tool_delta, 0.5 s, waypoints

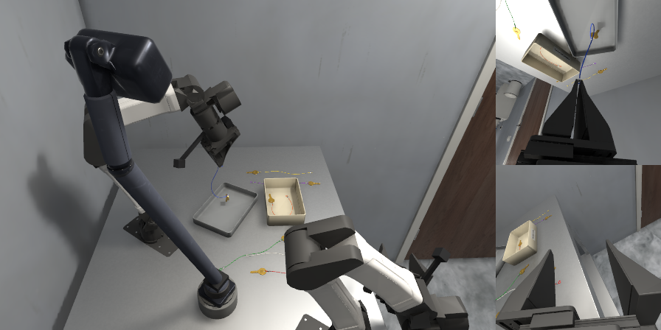R 373 676 520, 12 30 95, 95 24 -20, 75. L -79 593 768, 35 90 24, -58 1 82, 3. Camera 810, 0 61 79, 100 -1 0

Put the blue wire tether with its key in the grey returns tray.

R500500500 L556501617499502499497
